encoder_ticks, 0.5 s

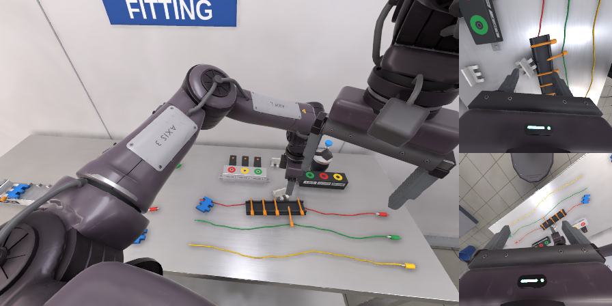R joints 146 11 -101 98 -84 54 174, 374 9 444, 0 0 -100, 0 100 0, 110. L joints 100 12 -127 61 -61 30 -109, 601 117 110, -5 -7 -100, -95 -30 7, 68. Torso joints 854. Base. Camera 126 48 670, 60 41 -69, 57 -82 0
3711,2173,894,3159,1094,2667,4025,110,3191,2179,598,2741,1355,2392,803,68,854,0,0,2048

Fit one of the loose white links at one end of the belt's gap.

3712,2172,893,3158,1094,2667,4024,110,3155,2162,486,2634,1455,2533,222,68,854,0,0,2048
